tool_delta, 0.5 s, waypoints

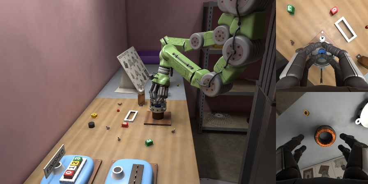R 191 485 1506, 0 100 0, -62 0 -79, 97, tips 18 -56 146, 18 56 146, -18 56 147, -18 -56 146. L 78 454 992, -27 94 -21, -60 0 80, 0, tips 18 6 148, 18 -8 148, -18 -8 147, -18 7 147. Base. Camera 563, -1 37 93, 100 4 0

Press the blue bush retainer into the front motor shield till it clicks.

R500500500500500500499t500500500i500500500m500500500r500500500 L494501517500500500500t500495498i500506497m500505498r500495498 B500500500
